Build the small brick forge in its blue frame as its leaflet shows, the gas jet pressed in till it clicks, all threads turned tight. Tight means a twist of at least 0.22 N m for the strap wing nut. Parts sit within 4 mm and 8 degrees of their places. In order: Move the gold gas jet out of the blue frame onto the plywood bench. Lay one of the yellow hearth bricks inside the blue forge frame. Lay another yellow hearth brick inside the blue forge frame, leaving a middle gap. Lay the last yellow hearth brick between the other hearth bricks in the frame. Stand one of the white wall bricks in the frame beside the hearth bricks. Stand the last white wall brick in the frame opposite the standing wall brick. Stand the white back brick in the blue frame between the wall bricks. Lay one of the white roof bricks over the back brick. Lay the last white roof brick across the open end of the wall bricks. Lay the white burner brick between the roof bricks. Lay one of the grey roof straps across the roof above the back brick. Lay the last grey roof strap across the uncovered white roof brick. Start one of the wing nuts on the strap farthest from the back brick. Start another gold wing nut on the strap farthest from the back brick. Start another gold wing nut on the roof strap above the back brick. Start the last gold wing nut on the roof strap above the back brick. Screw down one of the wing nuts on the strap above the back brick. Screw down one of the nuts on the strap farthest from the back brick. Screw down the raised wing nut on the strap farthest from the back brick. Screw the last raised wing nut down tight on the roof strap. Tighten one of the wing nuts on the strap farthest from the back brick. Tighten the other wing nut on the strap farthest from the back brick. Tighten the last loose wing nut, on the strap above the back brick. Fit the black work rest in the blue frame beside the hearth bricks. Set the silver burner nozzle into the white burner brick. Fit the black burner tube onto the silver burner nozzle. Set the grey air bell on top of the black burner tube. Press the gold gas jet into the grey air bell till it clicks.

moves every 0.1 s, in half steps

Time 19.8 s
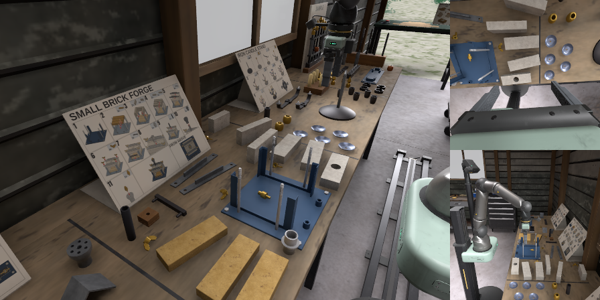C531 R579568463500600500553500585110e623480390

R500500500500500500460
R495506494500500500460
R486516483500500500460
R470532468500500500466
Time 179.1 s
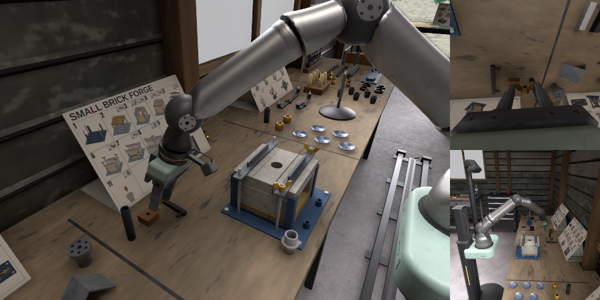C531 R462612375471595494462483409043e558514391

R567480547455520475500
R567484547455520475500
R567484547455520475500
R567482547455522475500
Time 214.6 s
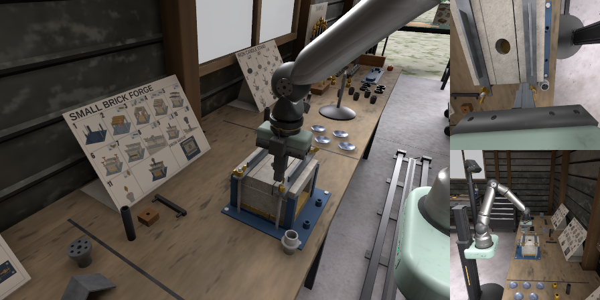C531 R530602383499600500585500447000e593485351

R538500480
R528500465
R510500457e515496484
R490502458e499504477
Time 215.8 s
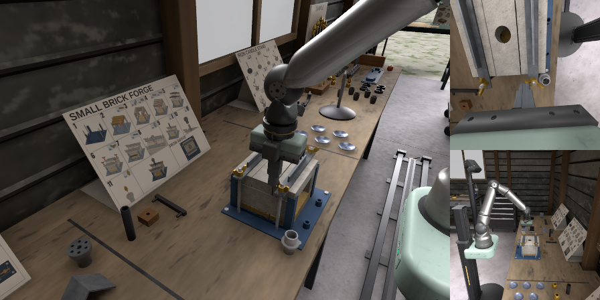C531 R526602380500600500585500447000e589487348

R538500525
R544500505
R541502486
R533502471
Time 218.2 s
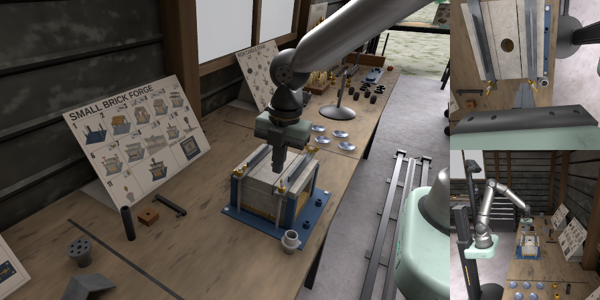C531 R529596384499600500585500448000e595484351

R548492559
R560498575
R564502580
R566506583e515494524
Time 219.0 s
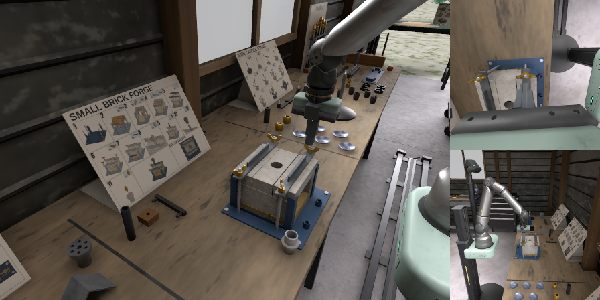C531 R557597418499600500585500447000e603481364

R536504545
R522502529
R512500516
R505500506
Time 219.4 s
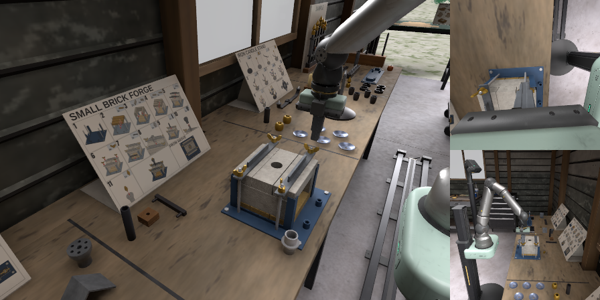C531 R561597424500600500585500447000e602481366

hold
hold
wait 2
R500510500
R500520500502502499500
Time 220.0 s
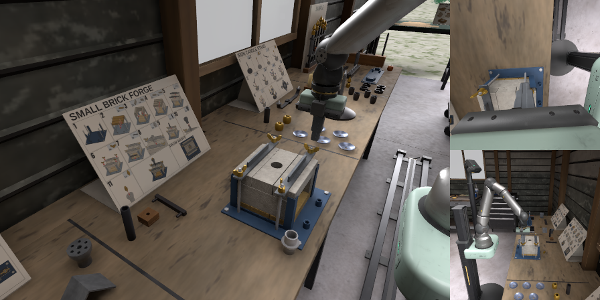C531 R562598424500600500585500447000e601482367

R502520499
R506516495
R512508490
R513502481
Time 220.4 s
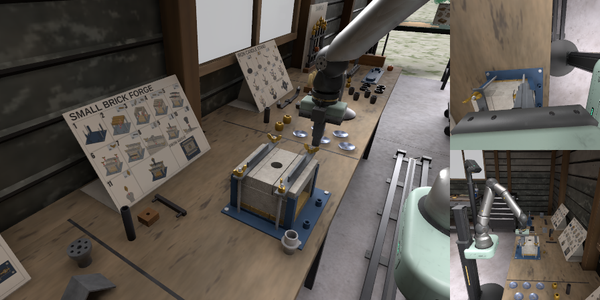C531 R563602423500600501585500447000e600482366

R508500469
R499500462
R483500465
R467500471
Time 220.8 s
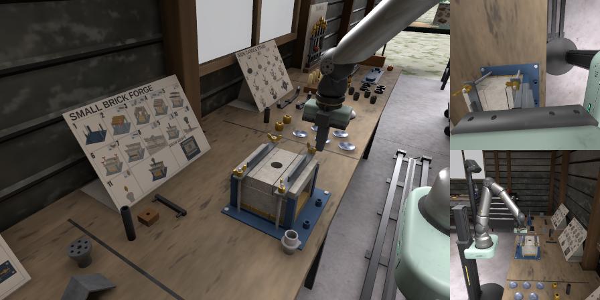C531 R563602416500600501585500447000e604481365

R457500490
R458502510
R465502527
R477500538
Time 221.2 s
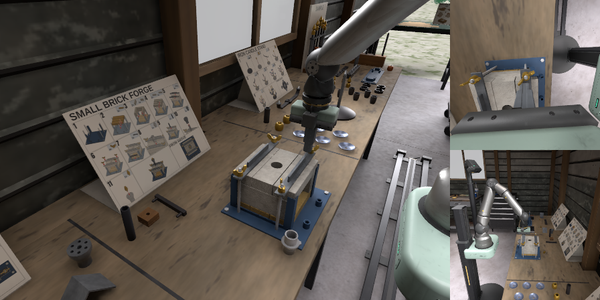C531 R554602417501600501585500447000e596483364

R500500543
R517500541
R532500531
R541500514500500500500
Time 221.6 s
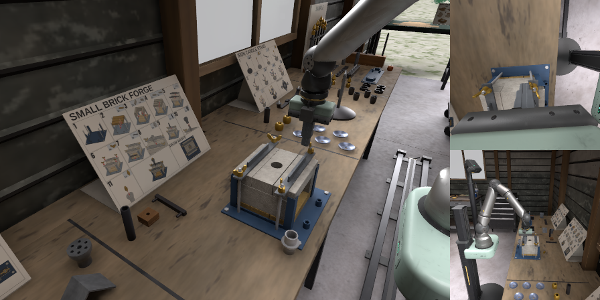C531 R557602425500600500585500447000e594484367

R543500495
R539502477
R525500462
R506500455e529490485
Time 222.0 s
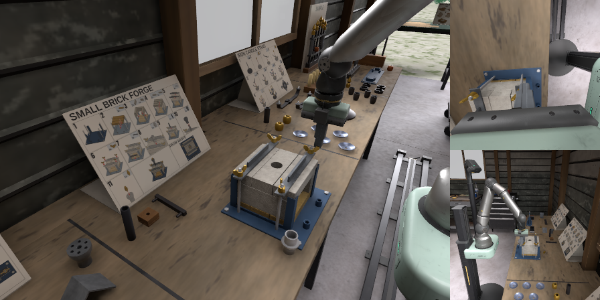C531 R564602421500600500585500447000e602481367

R484500461
R470500468
R460500484
R456502501
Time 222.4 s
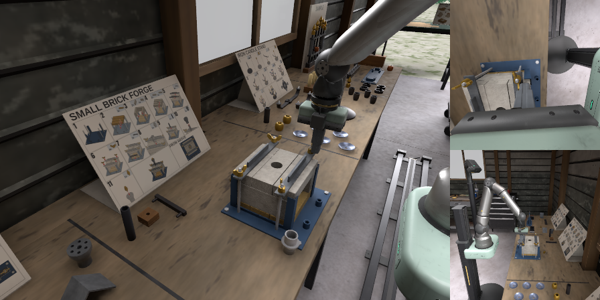C531 R559602414500600500585500447000e601481364

R463502521
R472500535
R493500543
R511500543
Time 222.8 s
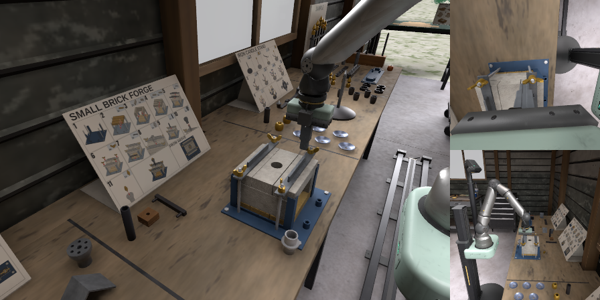C531 R553602420501600500585499447000e593484365

R527500535
R540500521
R544500499
R540500482
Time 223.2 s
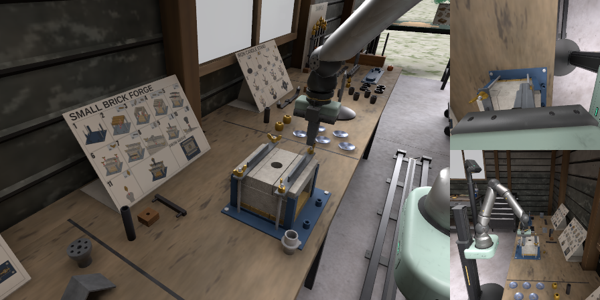C531 R560602425500600500585500447000e596483367

R529500467
R514500459
R492502457
R474502464
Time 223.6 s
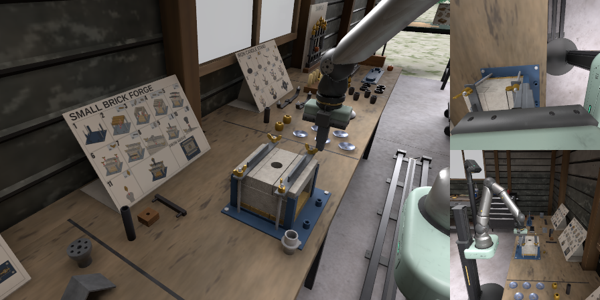C531 R564602418500600501585500447000e603481365

R462500477
R456500495
R461500516
R469500532
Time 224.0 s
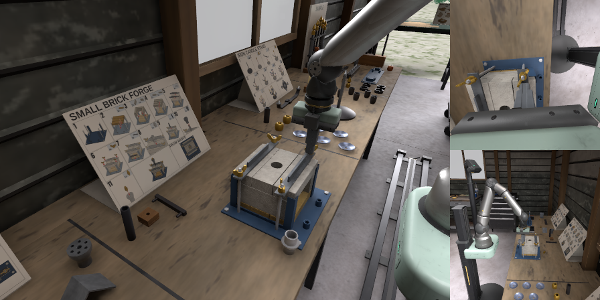C531 R555603415501600500585499447000e597483364

R486500541
R504500544
R523500536e494504511
R536500527e508498506
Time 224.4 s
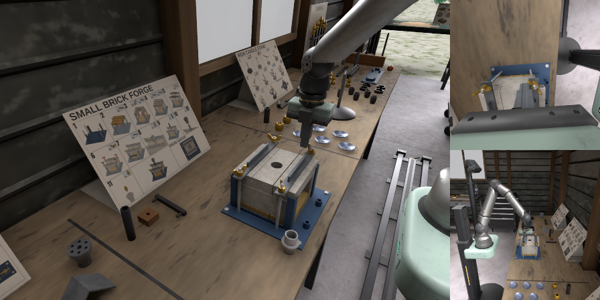C531 R555603424500600500585500447000e592485366

R542500506
R542500487
R533502471
R520502459
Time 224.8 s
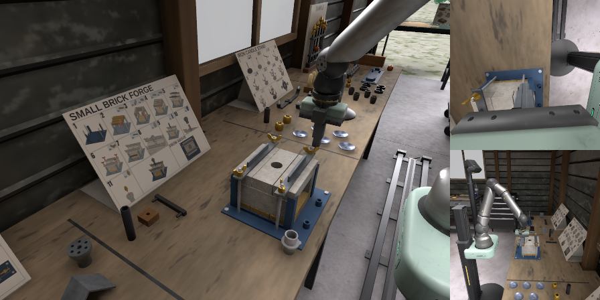C531 R564603422500600500585500447000e599482366

R499500456
R482500460
R465500472
R455500488
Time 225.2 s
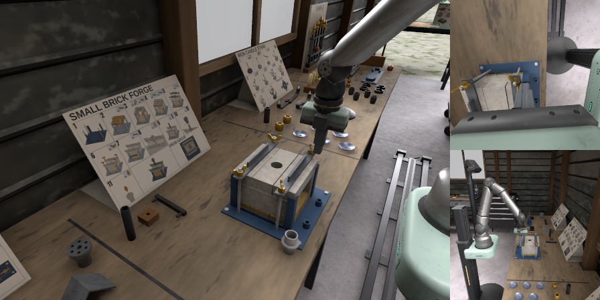C531 R560603414500600500585500447000e602481364

R457500511
R464500526
R480500538
R500500543
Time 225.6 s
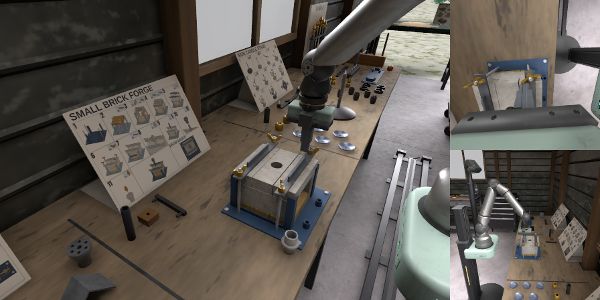C531 R553603419501600500585499447000e593484364

R516500537
R525500529
R527500516
R522500504
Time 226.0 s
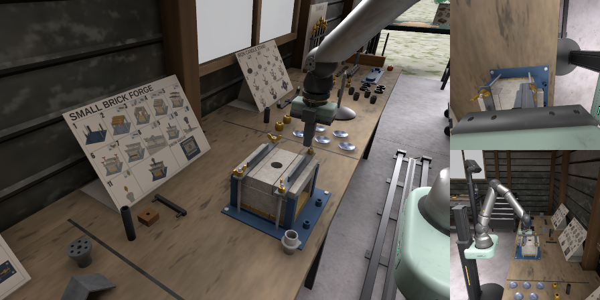C531 R557603425500600500585500447000e593484367

R513500500
hold
hold
R497490505500496500500
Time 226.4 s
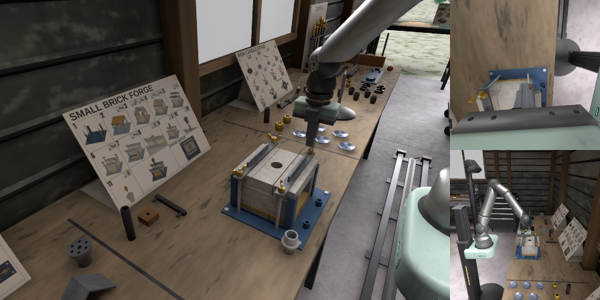C531 R559603425500600500585500447000e595484367

R486482512500488500500
R461480526500474500500
R437484541502460499500
R428490549500452500500
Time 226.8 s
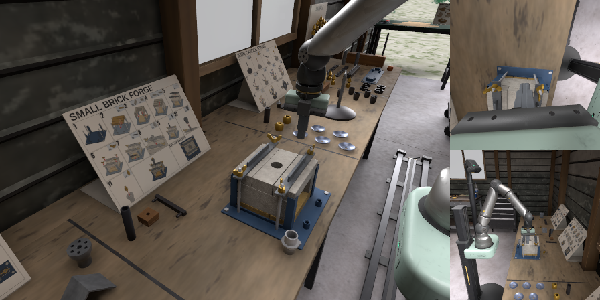C531 R553599429500600500591500460000e590486369

R430492547500452500500
R443496538500462500500
R458498525500474500500
R475498517500484500500
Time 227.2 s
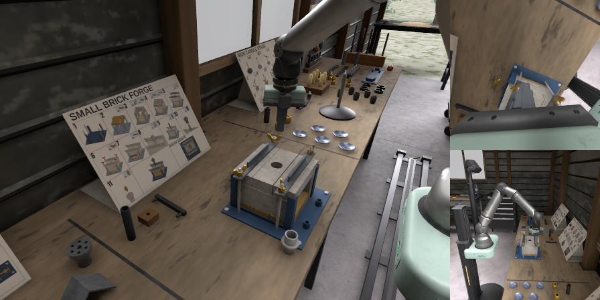C531 R538598439500600500600500492000e581491375

R487498509500492500500
R495498504
R498500501
hold
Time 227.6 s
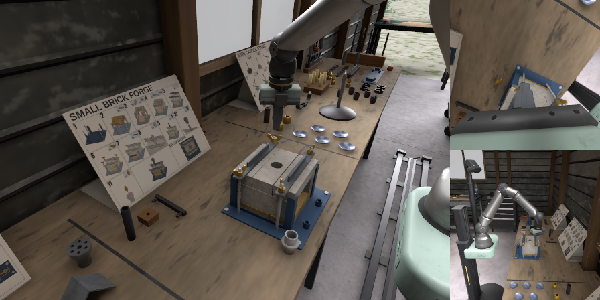C531 R536598440500600500600500496000e579492376

hold
hold
R500508500501498502500
R500518500500498503500
R503520500
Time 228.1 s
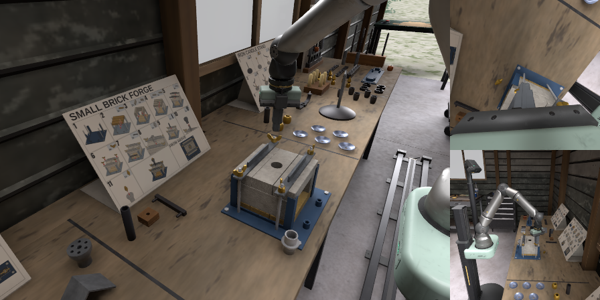C531 R536599440499600500600501497000e579492376

R507516499500498500500
R513510491500490500500
R518504484500484500500
R516500473500480500500
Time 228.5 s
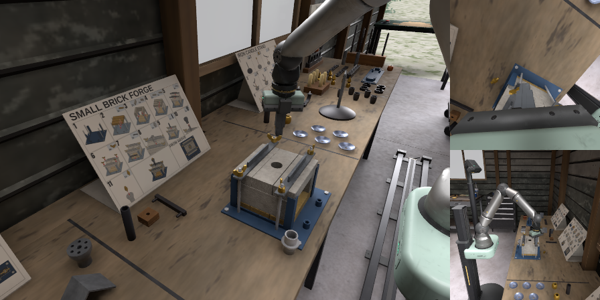C531 R539602439499600500600501502000e581492376

R507498462500478500500e517486480
R492500460499480498500
R474500464500480500500
R463500482500480500500
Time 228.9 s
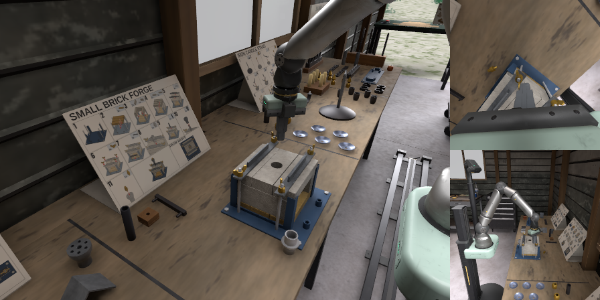C531 R538602432499600500598500517000e583490373

R455500494500478500500
R458500515500478500500
R471500533500478500500
R490500543500480500500
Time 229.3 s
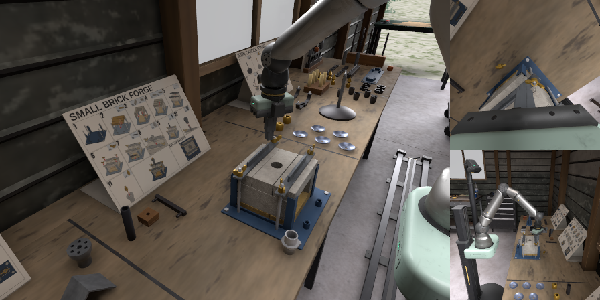C531 R530602433500600500594500535000e578493375

R505502543498480501500
R526500536498480501500
R537500524501480502500
R542500506503480500500
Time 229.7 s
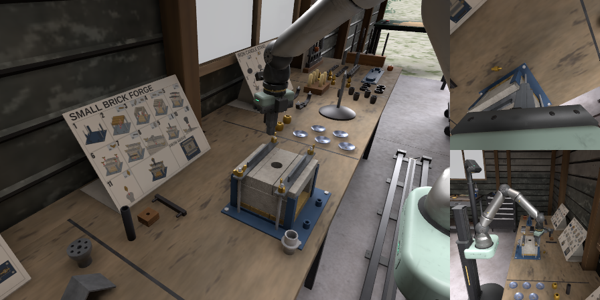C531 R532602440499600499588501548000e579493381

R544500486502480499500
R532500470500478500500
R517500459499478498500
R496500456499480498500
